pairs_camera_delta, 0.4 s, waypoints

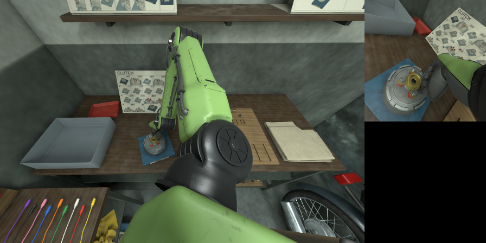R -149 79 710, -3 68 74, -61 -59 52, 0, tips 18 35 106, 20 56 108, 6 45 63, -10 42 56. Base. Head -66 52. Camera 702, 0 -61 -79

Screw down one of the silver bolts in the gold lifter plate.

position x=+1 y=+2 z=-1 rotation rx=-2.7 ry=+1.8 rz=+6.5 grip=+1 thumb thumb_x=+0 thumb_y=-2 thumb_z=+0 index index_x=-1 index_y=+2 index_z=+0 middle middle_x=+0 middle_y=+0 middle_z=+0 ring ring_x=+0 ring_y=+0 ring_z=+0 | base forward=+0 left=+0 turn_left=+0.0
